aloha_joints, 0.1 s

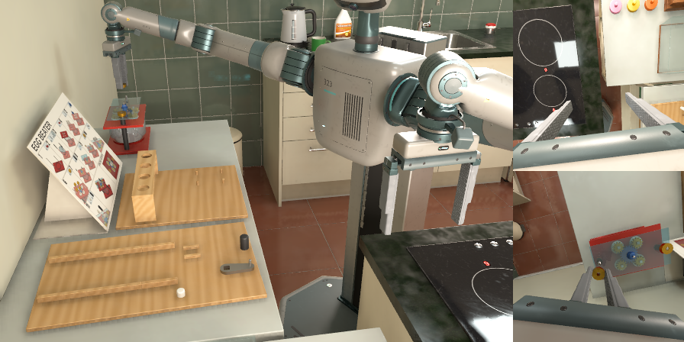R joints 111 83 -91 55 -100 107 -160, 416 -851 197, 0 -1 -100, 77 64 0, 28. L joints 129 80 -101 118 110 -111 106, 413 473 264, 0 0 -100, 91 -42 0, 128. Torso joints 663. Base. Camera 1086 889 743, -53 -72 -46, -80 60 -1
[2.260, 1.393, -1.764, 2.060, 1.918, -1.936, 1.858, 1.00, 1.941, 1.450, -1.582, 0.959, -1.748, 1.876, -2.788, 0.22, 0.663, 0.000, 0.000, 0.000]

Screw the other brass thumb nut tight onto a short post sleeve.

[2.260, 1.393, -1.764, 2.060, 1.918, -1.937, 1.859, 1.00, 1.909, 1.485, -1.591, 1.027, -1.718, 1.846, -2.748, 0.17, 0.663, 0.000, 0.000, 0.000]
